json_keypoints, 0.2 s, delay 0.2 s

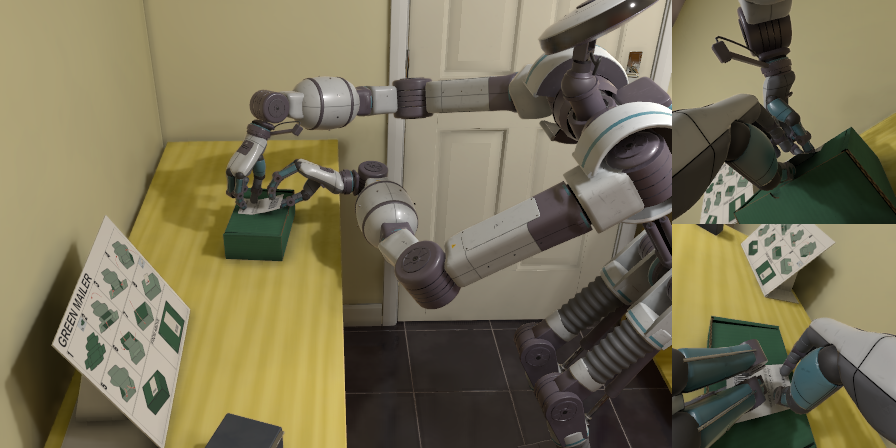R 883 -257 896, 1 1 -100, 70 72 2, 8, tips 21 37 153, 24 78 154, 9 54 92. L 804 -250 907, 82 17 -54, -55 -1 -84, 18, tips 21 -37 153, 30 -75 154, 6 -76 154. Base. Camera 765 1513 1902, -5 -85 -52, -100 7 -1
{"right": {"points": [881.3, -258.5, 1015.7, 872.7, -267.3, 895.5, 892.4, -247.0, 895.9], "thumb": [20.9, 37.3, 152.9], "index": [23.6, 78.1, 154.5], "middle": [8.9, 54.0, 92.4]}, "left": {"points": [705.4, -270.5, 972.4, 793.4, -249.8, 891.2, 814.5, -249.5, 923.2], "thumb": [21.3, -36.9, 152.9], "index": [29.5, -75.4, 154.4], "middle": [6.1, -75.8, 154.3]}, "base": [0.0, 0.0, 0.000]}

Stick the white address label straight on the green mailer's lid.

{"right": {"points": [881.3, -258.4, 1006.4, 874.8, -264.6, 886.3, 888.8, -250.3, 886.5], "thumb": [22.0, 45.9, 150.9], "index": [24.6, 71.0, 152.4], "middle": [8.9, 54.0, 88.4]}, "left": {"points": [706.4, -271.1, 972.3, 794.2, -250.5, 890.8, 815.7, -250.2, 923.2], "thumb": [21.3, -36.9, 153.0], "index": [29.5, -75.6, 154.4], "middle": [6.1, -75.3, 154.3]}, "base": [0.1, 0.1, 0.000]}
